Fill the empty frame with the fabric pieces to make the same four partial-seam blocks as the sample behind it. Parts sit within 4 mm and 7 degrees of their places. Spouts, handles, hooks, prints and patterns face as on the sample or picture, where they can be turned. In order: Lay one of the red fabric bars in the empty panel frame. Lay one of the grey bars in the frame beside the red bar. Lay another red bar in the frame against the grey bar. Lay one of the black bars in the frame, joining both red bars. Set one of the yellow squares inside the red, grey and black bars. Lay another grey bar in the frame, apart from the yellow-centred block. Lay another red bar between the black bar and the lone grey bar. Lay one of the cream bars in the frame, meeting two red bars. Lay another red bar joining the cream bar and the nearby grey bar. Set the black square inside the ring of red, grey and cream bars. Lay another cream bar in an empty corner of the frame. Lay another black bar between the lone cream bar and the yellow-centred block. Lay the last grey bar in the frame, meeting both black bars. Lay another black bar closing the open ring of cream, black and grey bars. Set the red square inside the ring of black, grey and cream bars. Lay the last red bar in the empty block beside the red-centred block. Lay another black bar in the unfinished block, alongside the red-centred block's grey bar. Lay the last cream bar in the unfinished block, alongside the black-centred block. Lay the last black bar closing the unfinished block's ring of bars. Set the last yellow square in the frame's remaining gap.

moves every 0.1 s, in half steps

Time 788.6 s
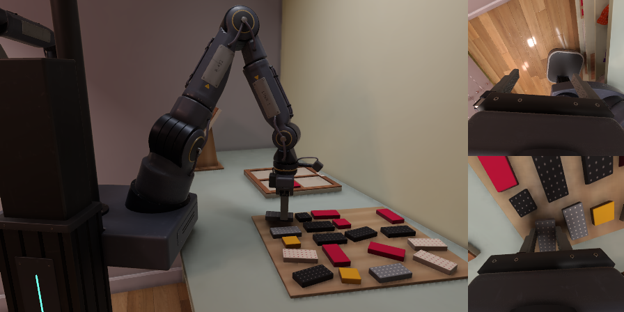C514 R536596471500600500482500402039e503467483 L353528539500600500599500487110e335456464

R505438555500490500500
R509454581500484500500e445488533
R511474599500480500500e459506551
R514488610500478500500
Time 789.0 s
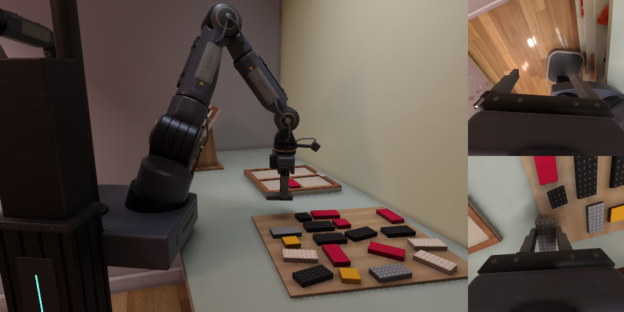C514 R538586487500600500493500400039e492464489 L353528539500600500599500487110e335456464

R514496612500478500500
R512498608502480500500
R512500610502480500500
R512500610502478500500
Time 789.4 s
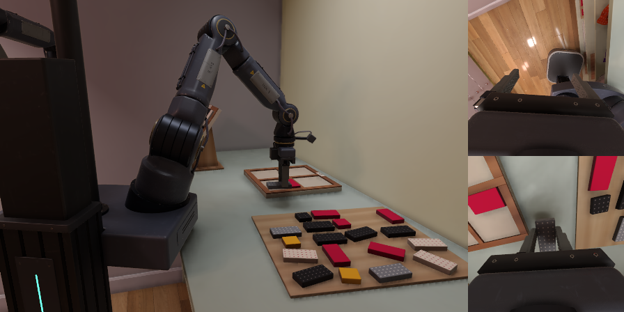C514 R541586515500600499511499401039e488470500 L353528539500600500599500487110e335456464

R512504608502478500500
R511512599502482500500e497542552
R510518589500486500500
R507522561500490498500
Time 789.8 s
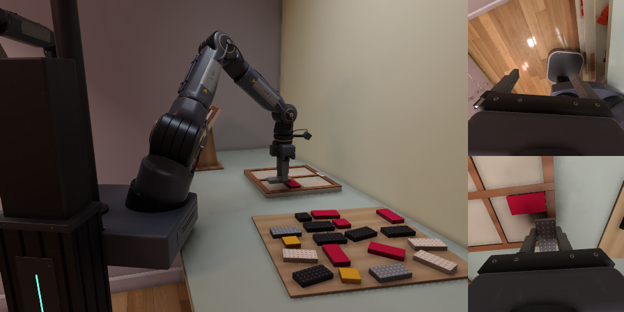C514 R543589536500600499523499403039e488479511 L353529539500600500599500487110e335456464

R504522526502496498500
R501514508
hold
R500500500
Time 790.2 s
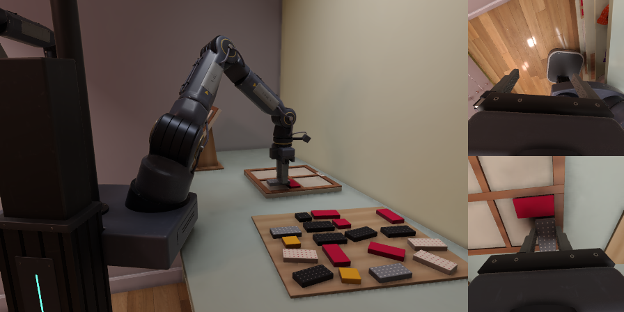C514 R543592538500600500524500403039e489482514 L353529539500600500599500487110e335456464

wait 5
R500498496
hold
hold
hold
R498500500
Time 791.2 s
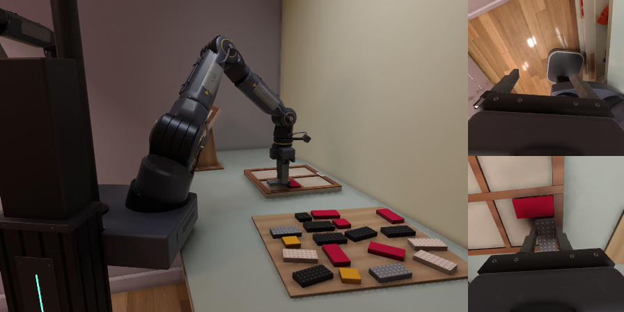C514 R544592538501600500524500403039e489482514 L353529539500600500599500487110e335456464

R498504500
R500508500
R500508498
R500508498
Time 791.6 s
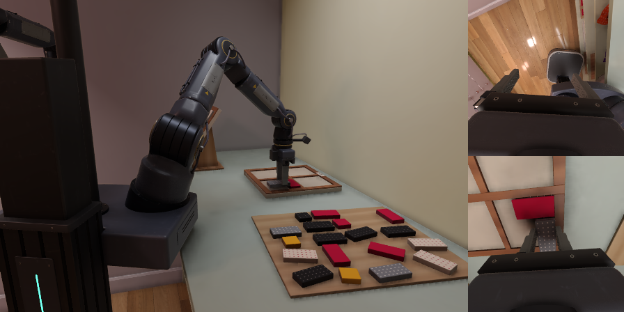C514 R544593538501600500524500403039e489483514 L353529539500600500599500487110e335456464

R498508498
R498508498
R498508498
R500508500
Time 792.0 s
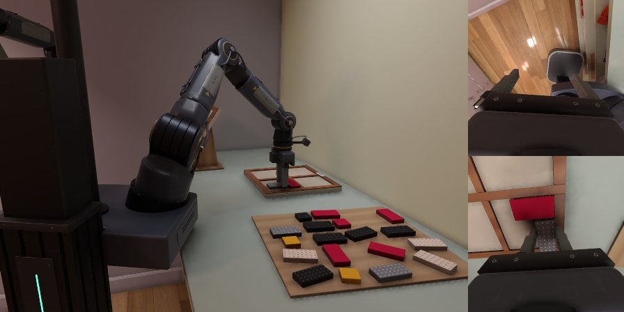C514 R543595538501600500524500403039e490484515 L353529539500600500599500487110e335456464

R500508500
R500506498
hold
hold
